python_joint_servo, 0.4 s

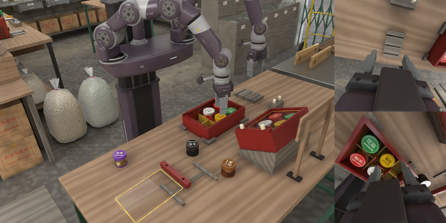R joints -40 53 17 72 0 37 -26, 432 123 108, 0 0 -100, 91 -41 0, 58. L joints 45 29 28 102 1 21 -38, 316 446 143, 1 0 -100, 14 -99 0, 74. Torso joints 837. Base. Camera 1206 -576 731, -74 42 -52, 52 85 -7
right.servo_j([-0.697, 0.929, 0.305, 1.248, 0.002, 0.651, -0.450])
right.gripper.move(0.058)
left.servo_j([0.789, 0.506, 0.485, 1.776, 0.017, 0.369, -0.663])
left.gripper.move(0.074)
torso.move(0.837)
base.move(0.000, 0.000, 0.000)

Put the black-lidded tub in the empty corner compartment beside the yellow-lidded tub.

right.servo_j([-0.465, 0.829, 0.373, 1.375, 0.005, 0.561, -1.027])
right.gripper.move(0.074)
left.servo_j([0.790, 0.506, 0.486, 1.776, 0.017, 0.369, -0.663])
